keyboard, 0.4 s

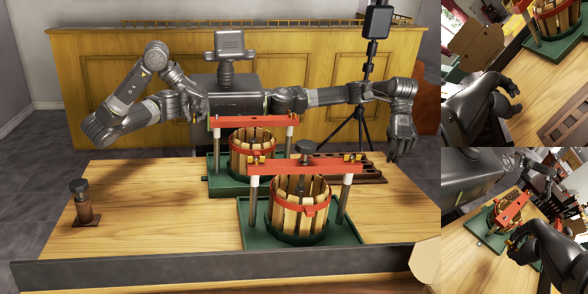R -79 412 985, -1 100 -1, 97 1 24, 10, tips 15 32 124, 24 56 126, 6 56 125, -11 43 56, -22 42 51. L 548 536 963, 0 100 0, 19 0 98, 19, tips 15 -29 125, 24 -64 126, 7 -64 126, -10 -40 66, -21 -39 60. Base. Camera 674, 0 46 89, 100 0 0

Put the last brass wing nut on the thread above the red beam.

R> d52 r8 w52 q27 x10 L> d1
